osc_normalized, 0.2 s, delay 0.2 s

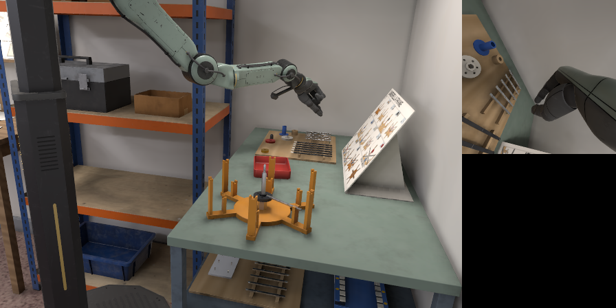R 904 -9 144, 52 -38 -76, 71 70 14, 0, tips 20 43 149, 22 70 150, 8 53 90, -13 48 79. Base. Camera -175 -1171 470, 47 82 -32, 87 -49 3

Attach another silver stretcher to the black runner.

[0.000, 0.000, -0.115, 0.000, 0.000, 0.000, 1.00, 0.000, 0.000, 0.000, 0.000, 0.000, 0.000, 0.000, 0.000, 0.000, 0.000, 0.000, 0.000, 0.000, 0.000, 0.000]
